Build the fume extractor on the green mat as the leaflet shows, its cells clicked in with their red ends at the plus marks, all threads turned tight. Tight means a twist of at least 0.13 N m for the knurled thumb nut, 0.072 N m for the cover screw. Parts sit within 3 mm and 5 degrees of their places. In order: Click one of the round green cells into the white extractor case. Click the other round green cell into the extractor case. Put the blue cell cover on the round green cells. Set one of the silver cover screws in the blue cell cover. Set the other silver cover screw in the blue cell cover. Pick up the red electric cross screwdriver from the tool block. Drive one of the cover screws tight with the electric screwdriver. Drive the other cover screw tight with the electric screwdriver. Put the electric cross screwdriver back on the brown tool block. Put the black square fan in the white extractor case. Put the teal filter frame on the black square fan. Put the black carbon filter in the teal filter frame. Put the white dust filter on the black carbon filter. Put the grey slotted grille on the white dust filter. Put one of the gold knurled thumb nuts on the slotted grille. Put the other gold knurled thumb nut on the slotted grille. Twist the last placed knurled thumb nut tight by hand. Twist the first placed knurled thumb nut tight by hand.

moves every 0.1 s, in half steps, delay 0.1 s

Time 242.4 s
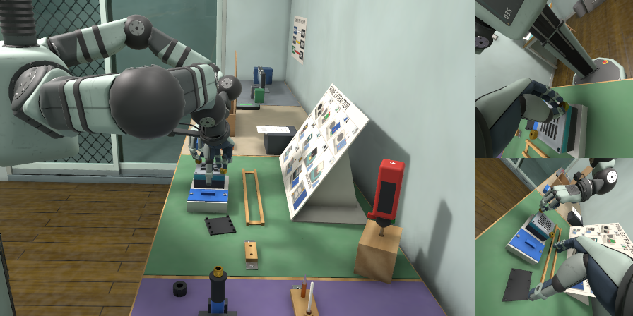C521 R490593459500600500525500597081t513490603i520590604m505590605r492534555e472530369 L477601509500600499551501586007t513468604i521448607m505450607r492466555e428517537

L494498501500386498500i498505499m500502499e445452565
L496498500500386500500m500503499
L496498500500386500500m500502499
L494498499500386498500
L494498499500386498500
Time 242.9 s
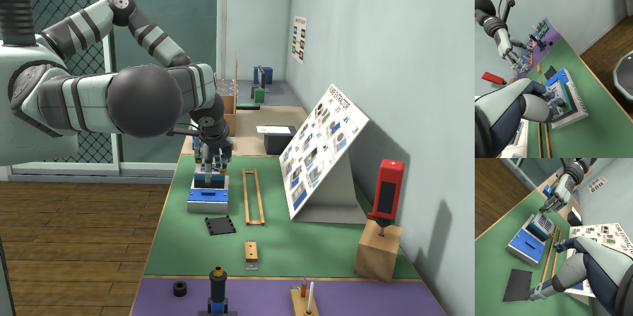C521 R490593459500600500525500597081t513490603i520590604m505590605r492534555e472530369 L476601509499600500452500588003t512468604i520453606m505453606r492466555e414505549

L496498498500386498500
L498500496500388498500
L498500496500390498500e523490453
L500500496500392498500e540518461
L500498498500392498500e552532448
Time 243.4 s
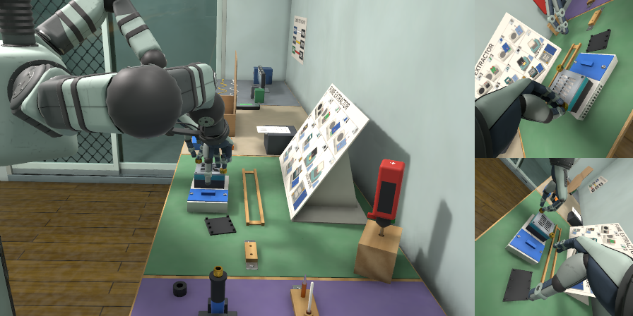C521 R490593458500600500525500597081t513490603i520590604m505590605r492534555e472530369 L475601508500600499400500506003t512468604i520453606m505453605r492466555e416501540

L500498498500392500500
L500500496500390500500
L501502494502400500500
L500514496502438500500
L496522500500490500500e517524492
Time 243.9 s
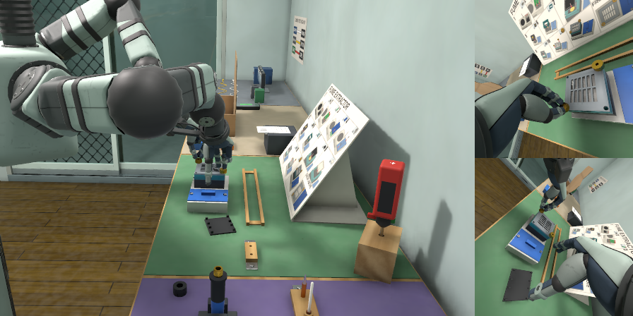C521 R490593458500600500525500597081t513490603i520590604m505590605r492534555e472530369 L476601507500600500434500425003t512468604i520453606m505453605r492466555e427506519

L495520505498552502500
L492520503498594504500i501498500
L490520503500606504500m500498501
L490520503500604504500i501496501e455494596
L491520505500604504500i501496501m500497501e455488566
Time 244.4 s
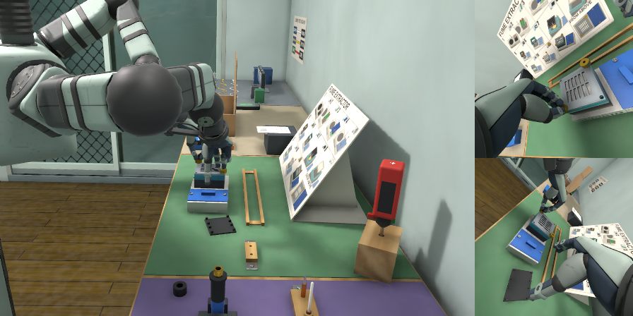C521 R489593458500600500525500597081t513490603i520590604m505590605r492534555e472530369 L476602508502600500404501474001t513468604i519455604m505455604r492466555e419503538

L491518505500606504500i501495502m500496502e465494548
L493518507502610502500e480516551
L495518507500616502500i501495502
L497518508500618502500t500501500m500496502
L497518508502618502500i502494502
